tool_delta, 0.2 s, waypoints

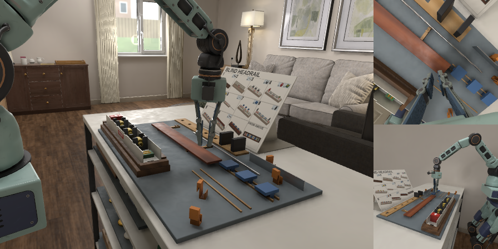R 62 277 788, -2 100 2, 99 3 -11, 16. Base. Camera 371, 1 28 96, 100 -2 0

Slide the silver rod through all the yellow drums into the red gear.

R494561511499501467500 B500500500
